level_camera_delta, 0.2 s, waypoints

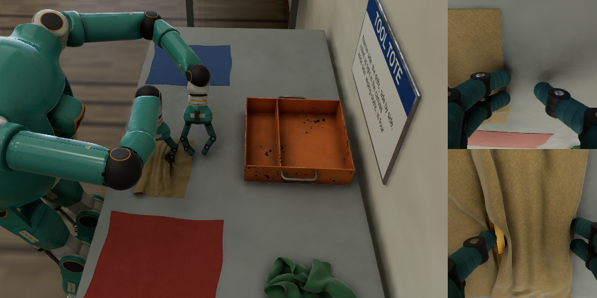R -200 994 943, 3 100 0, -100 3 4, 72, tips 0 -35 150, 12 54 146, -12 55 146. L -84 1000 980, -2 86 -51, 100 0 -4, 22, tips 0 20 145, 12 -19 147, -12 -19 147. Base. Camera 1022, 0 71 70, 100 0 0

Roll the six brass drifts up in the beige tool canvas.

R499500499500500501465t500521496i500486500m500485501 L501505500500500500499t500501500i500501500m500500500
